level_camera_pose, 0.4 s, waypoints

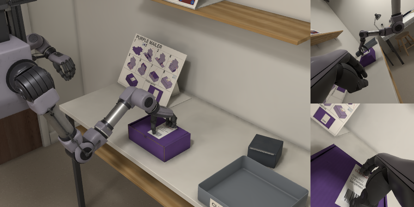R 13 1020 1569, 4 100 3, 74 -5 67, 69, tips 15 1 124, 24 85 125, 5 85 125, -14 84 122, -35 81 111. L -450 918 1870, 34 91 -22, -76 40 51, 3, tips 15 -38 124, 21 -56 125, 5 -56 126, -12 -56 122, -30 -57 109. Base. Camera 1872, -1 50 87, 100 2 0
R503755642504600503574495567069t500500500i500500500m500500500r500500500l500500500 L387729717534591478424540551003t500500500i500500500m500500500r500500500l500500500 B500500500

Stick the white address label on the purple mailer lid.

R503756642504600503574495567036t500517501i498482500m500481501r502483500l502493498
